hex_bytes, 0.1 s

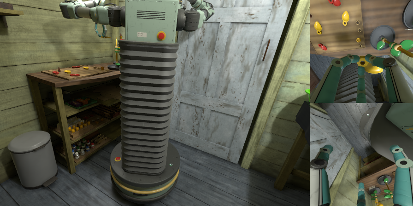R 135 -54 1229, 0 100 0, -100 0 8, 142, tips 0 -82 147, 71 41 147, -71 41 147. L -435 24 1427, 0 100 0, 13 0 99, 20, tips 0 19 146, 12 -7 146, -18 -11 146. Base. Camera 1117, 2 39 92, 100 -6 0

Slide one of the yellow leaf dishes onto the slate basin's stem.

8008008008008008000008008008008008008008008008007AB8617857FE7FE687F69800800800800800800800800800800800800
